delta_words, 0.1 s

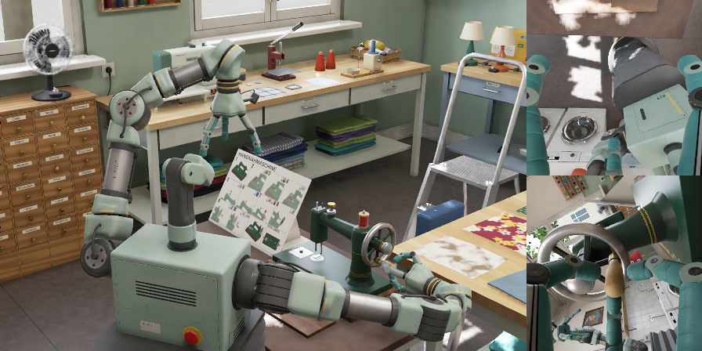R 367 984 1800, -62 0 78, -64 57 -51, 32, tips 0 -24 132, 21 12 132, -21 12 133. L -92 598 1752, 0 100 0, 94 0 -34, 142, tips 0 82 147, 71 -41 147, -71 -41 147. Base. Camera 1150, 0 36 93, 100 0 0

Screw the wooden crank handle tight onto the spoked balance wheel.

R right 0 tipaway 23 tipright 28t500499500i500499500m500500500 L right 0 tipaway 0 B500500500
